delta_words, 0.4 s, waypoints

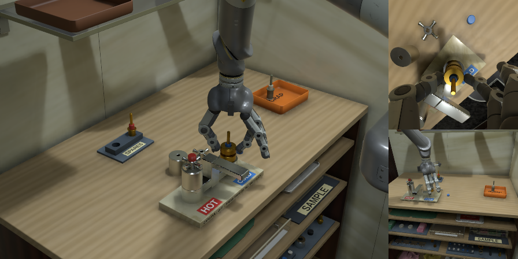R 91 756 1211, 0 100 0, 100 1 -3, 40, tips 0 -32 176, 30 94 176, 0 31 178, -30 95 176. Camera 860, 0 51 86, 100 0 0

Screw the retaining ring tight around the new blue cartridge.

R right 1 away 1 ccw 51 open 5t500497500i500517491m500502500r500519490
